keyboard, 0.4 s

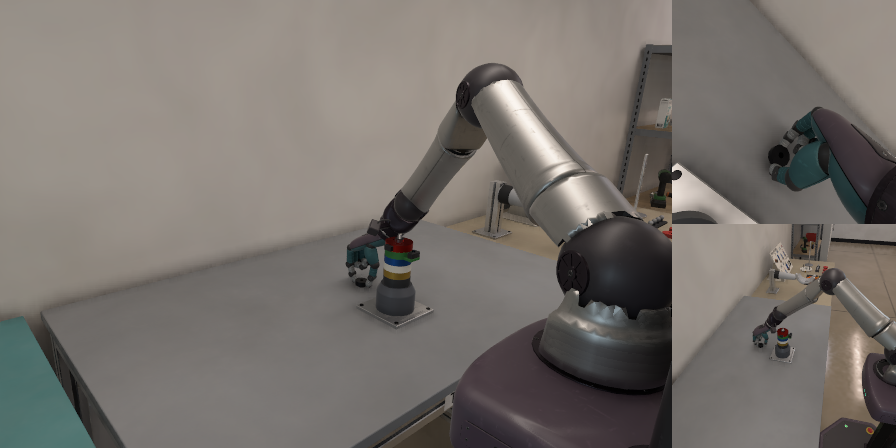R 74 482 1098, 0 100 0, -78 0 63, 14, tips 15 25 125, 15 66 126, 6 43 74, -10 40 66, -21 39 59. Base. Camera 500, 1 30 95, 100 -3 0

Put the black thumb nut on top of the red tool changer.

> d2 r14 s5 q3 x14 thumb 1 8 -2 index 2 -7 -2 middle 0 0 -4 ring 0 0 -4 little 1 1 -4
